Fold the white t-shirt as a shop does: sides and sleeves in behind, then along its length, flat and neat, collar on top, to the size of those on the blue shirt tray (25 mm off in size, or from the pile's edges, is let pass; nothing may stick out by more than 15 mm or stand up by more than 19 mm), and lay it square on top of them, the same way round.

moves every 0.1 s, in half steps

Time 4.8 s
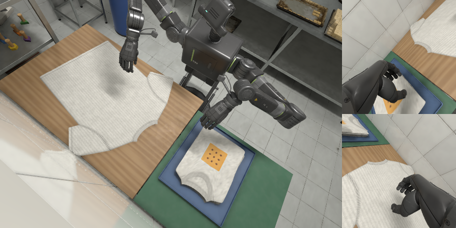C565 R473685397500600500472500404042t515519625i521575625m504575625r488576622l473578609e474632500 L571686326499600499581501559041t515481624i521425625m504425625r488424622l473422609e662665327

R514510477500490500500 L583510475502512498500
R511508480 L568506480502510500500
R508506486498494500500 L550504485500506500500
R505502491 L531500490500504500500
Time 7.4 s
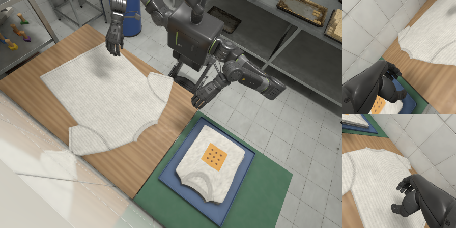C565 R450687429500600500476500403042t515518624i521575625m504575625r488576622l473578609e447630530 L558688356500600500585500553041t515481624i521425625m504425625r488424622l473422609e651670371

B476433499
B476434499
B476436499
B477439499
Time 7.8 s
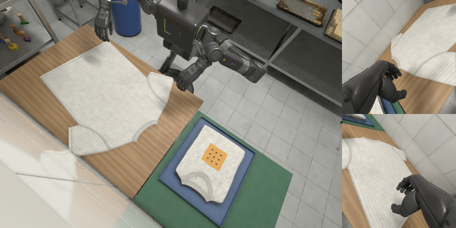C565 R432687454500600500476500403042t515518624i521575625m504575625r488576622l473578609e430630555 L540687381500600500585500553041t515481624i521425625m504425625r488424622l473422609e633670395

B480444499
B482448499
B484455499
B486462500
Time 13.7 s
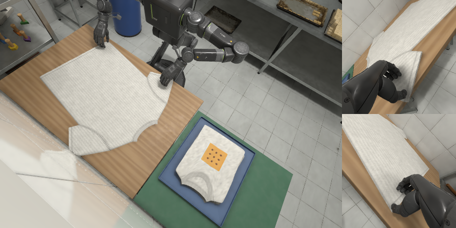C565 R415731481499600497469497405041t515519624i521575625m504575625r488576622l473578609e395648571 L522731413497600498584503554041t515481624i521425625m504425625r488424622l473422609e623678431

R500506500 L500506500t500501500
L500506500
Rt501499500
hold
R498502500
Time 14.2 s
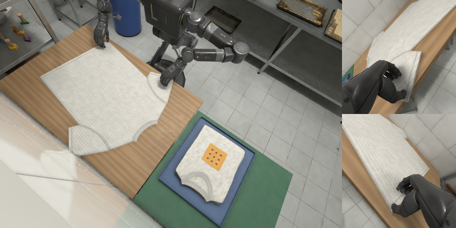C565 R415732481499600497469497405041t515519624i521575625m504575625r488576622l473578609e394648571 L522731413498600498584503554041t515481624i521425625m504425625r488424622l473422609e623678431

hold
L500504500498500502500t501502501
R500504500
hold
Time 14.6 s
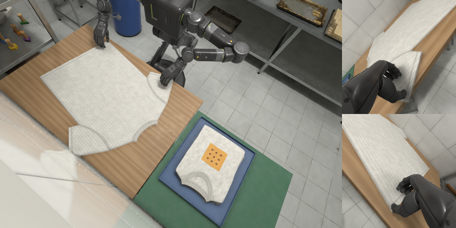C565 R414732481499600497469497405041t515519624i521575625m504575625r488576622l473578609e395648571 L522731413497600498584504554041t515481624i521425625m504425625r488424622l473422609e623678431

Rt501499501 L500506500
hold
Rt500504500i500496500m500495500r500495500l500495500 Lt501495500i500505500m500505500r500505500l500505500
R499504496t500505500 L498506498
R497504494i500496500m500495500r500495500l500495500 L495504497i500505500m500505500r500505500l500505500
R497502492t501505500i500496500m500495500r500495500l500495500 L493504493t501495500i500505500m500505500r500505500l500505500
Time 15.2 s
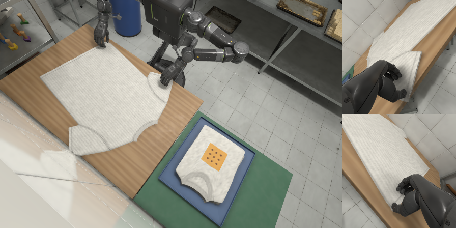C565 R415732481499600497469497405035t514521624i521571625m504571625r488571622l473573609e394647570 L522731413497600498584504554034t514479625i521430625m504430625r488429622l473427609e623678431

R497504492t501505500i500496500m500495500r500495500l500495500 L491504494t501495500i500505500m500505500r500505500l500505500
R497504492t500505500i500496500m500495500r500495500l500495500 L491504495500500500500t500495500i500505500m500505500r500505500l500505500
R497504492t500505500i500496500m500495500r500495500l500495500 L493504495t500494500i500505500m500505500r500505500l500505500
R497504492t500506500i500496500m500495500r500495500l500495500 L495504495t500494500i500505500m500505500r500505500l500505500
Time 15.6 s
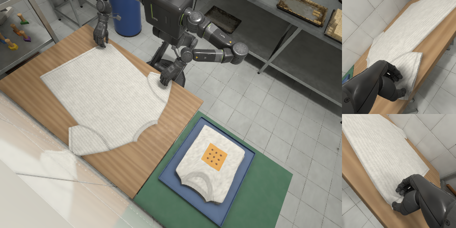C565 R414732480499600497469497405026t514525625i521567625m504565626r488565622l472567609e394647569 L521731412497600498584503554025t514476625i521436626m504436625r488435622l472433609e621679430

R495504493t501506500i500496500m500494500r500495500l500495500 L493504495t501493500i500506500m500505500r500505500l500505500
R495504493t501506500i500496500m500494500r500494500l500495500 L493504495t501493500i500506500m500505500r500505500l500505500
R495504493t500506499i500495500m500494499r500494500l500495500 L493504495t501493500i500506500m500505500r500505500l500505500
R497502492t500506499i500496500m500494499r500494500l500495500 L493504495t500493500i500506500m500505500r500505500l500505500
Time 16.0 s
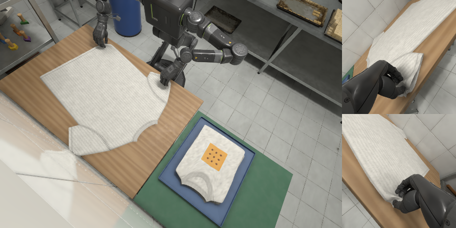C565 R414731479499600497469497405015t515530625i521561625m504559626r488558622l472560609e394646567 L520731412497600498584503554012t515469625i521442626m504442625r488442622l472440609e620679429

R497504492t500506500i500495500m500494500r500494500l500495500 L493504495t500493500i500507500m500505500r500505500l500505500
R497504492i500495500m500495500r500494500l500495500 L495504495t500492499i500507499m500505500r500505500l500505500
Rt500504500i500496500m500494500r500494500l500495500 L495504495t501492499i500507498m500505500r500506500l500505500
Rt500506500i500495500m500494500r500494499l501495500 Lt500493499m500505499r500506500l500505500
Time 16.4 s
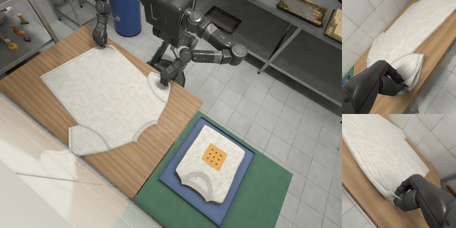C565 R413731477499600497469497405004t515535625i521555625m504553626r487551622l472554609e394646566 L519731411497600498584504554000t514463625i521449626m504448626r488448622l472446609e619679428

Rt500506499i500495500m500494499l501495500 Lt501498500m500506500r500505500l500505500
Rt500507500i500495500m500497499 Lt501490497i499504499m500502499
Rt500502499i500493499m500499499 L500506500t503478492i499511496m500505497l501502500
Rt501510497i500494498m500495498 L500506500t504466484i498518492m501508494
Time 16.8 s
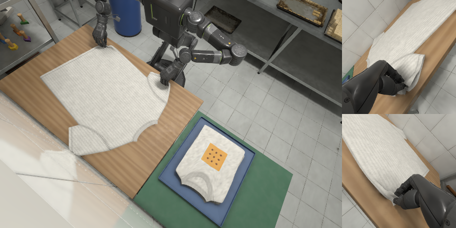C565 R413731477499600497469496405001t515536626i521553626m504551627r487547621l473549609e394646566 L518731411497600498584504554000t514462625i521450626m504449626r488453622l472451609e619679428

Rt502523491i499488495m501491496 Lt505464483i498519491m501510495
Rt504535485i498483492m501488494
Rt504538482i498481491m502487494
R498504500 Lt505466483i498520491
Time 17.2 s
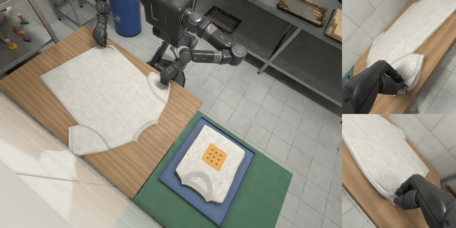C565 R413731477499600497469496405000t514536625i520552626m501551627r487547621l473549609e394646566 L519731411497600498584504554000t514461625i521449626m504449626r488453622l473451609e619679428

Ri499480491
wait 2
Lt505465483
hold
R498504500500502500500 L497502496
R496502499502504500500 L495498495502498500500
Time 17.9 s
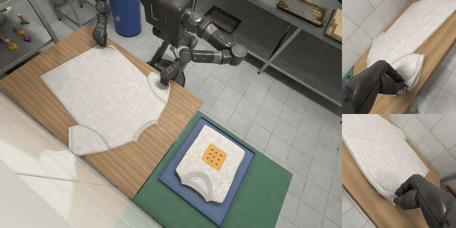C565 R413731477499600496468496405000t514536625i521552626m501550627r487547621l473549609e394646566 L518731411497600498584504554000t514461625i521450626m504449626r488453622l473451609e619679428

R495500497502508500500 L490490492502498498500
R493496497502510500500 L488484490502496498500
R493492495502510498500t505538482 L485476486502496498500
R493488495502510498500 L483472485502494498500m501511494
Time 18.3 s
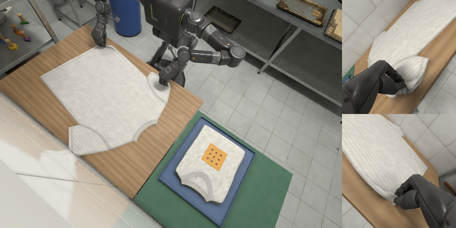C565 R412730476499600498463498407000t514536625i521552626m501551627r487547621l473549609e394645564 L516728408499600499583502556000t514461625i521450626m504449626r488453622l473451609e617680425

R493486493502510500500 L480470481
R493486493502512500500i498480491 L480468481502496498500
R493486493504512499500 L480466479502496498500
R493486493504512499500 L478466480502494498500
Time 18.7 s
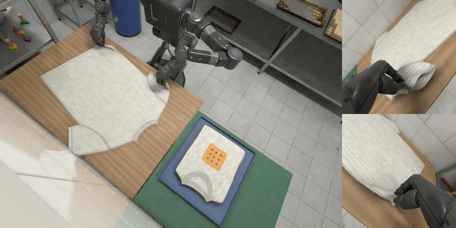C565 R411728475500600500456500410000t515536625i522552626m501551627r487547621l473549609e395642562 L513723405500600500581500558000t515460625i522450626m506448626r488453622l473451609e612680421

R493486493502512500500 L478466478500494498500
R490486492502512500500 L475464476500494498500
R490484492502510500500 L475462476
R490484492502510498500 L473462474502496498500
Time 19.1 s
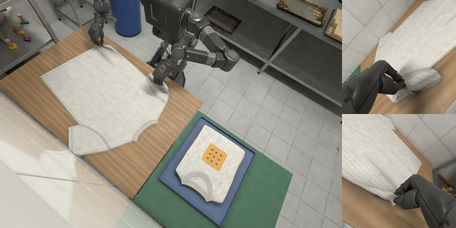C565 R409725473500600502449502414000t515536626i522551626m501551627r487547621l473549609e396638559 L507715400501600501579499561000t515460625i522450626m506448626r488453622l473451609e605679416

R490484492502512498500 L473464474502494498500
R488484492502512500500 L473464474502494498500
R488484492502512500500 L473464472502494500500
R490484492502510500500 L470464471502494500500
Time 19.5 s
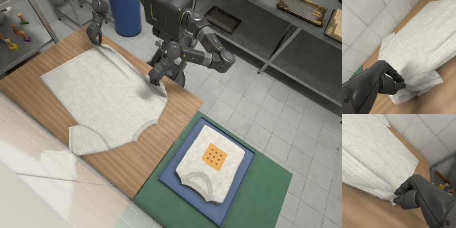C565 R407723471502600503442503418000t515536626i522551626m501551627r487547621l473549609e397635556 L502709394502600503576497564000t515460625i522450626m506448626r488453622l473451609e598677412

R490484490502510498500 L470464471e456480481
R490486490502512498500 L471466473500496498500
R490488492502512498500 L473470474500496498500
R491490494502510500500 L475476476500496498500
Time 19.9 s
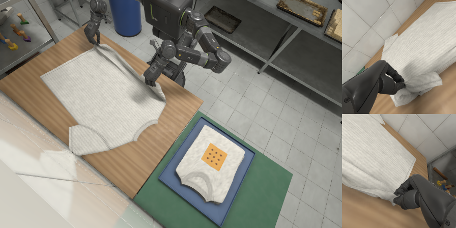C565 R405720469503600504436505423000t515536625i522551626m501551627r487547621l473549609e398633554 L496703388504600503574495567000t515460625i522450626m506448626r488453622l473451609e590674408

R491490495502506500500 L480480481500496498500
R495492497500504500500 L485486486
R498494498 L493490493500498500500
hold
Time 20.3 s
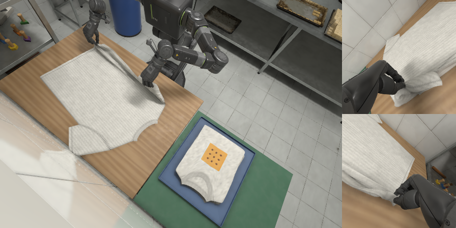C565 R404719468504600504434505425000t515536625i522551626m501551627r487547621l473549609e399632553 L494701386504600504573494568000t515460625i522450626m506448626r488453622l473451609e585673407

hold
hold
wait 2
L503500504
hold
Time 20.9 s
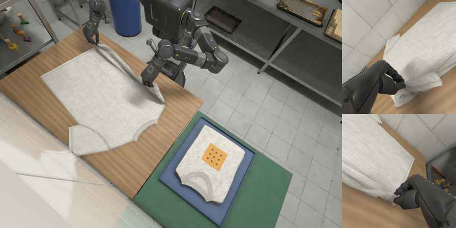C565 R404719468503600504434505425000t515536625i522551626m501551627r487547621l473549609e399632553 L494701386504600504573495568000t515460625i522450626m506448626r488453622l473451609e586673407

L503498504
hold
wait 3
R500494500500502500500 L495490497
R500490498502504500500 L490484492500498500500
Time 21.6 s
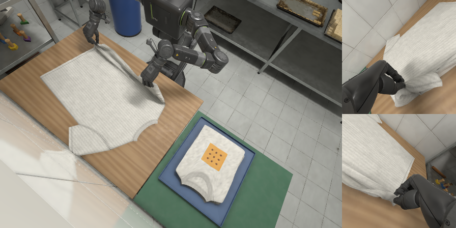C565 R404719468504600504434505425000t515536625i522551626m501551627r487547621l473549609e399632552 L493700385504600504573495568000t515460625i522450626m506448626r488453622l473451609e585673407

R495486495502508500500 L480480481502496500500
R493488493502510500500 L475482474502496498500
R488492490502510498500 L470486471502496498500
R488496490502512498500 L468492469502496498500
